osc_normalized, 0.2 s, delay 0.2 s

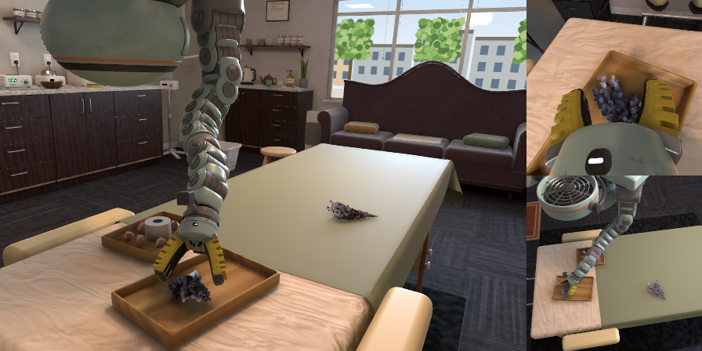R 123 -481 57, -27 -76 -60, -94 33 0, 69. Camera 70 -1108 405, 26 93 -26, 96 -26 4

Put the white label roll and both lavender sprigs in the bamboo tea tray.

[0.001, -0.001, 0.117, 0.000, 0.000, 0.000, -0.56]
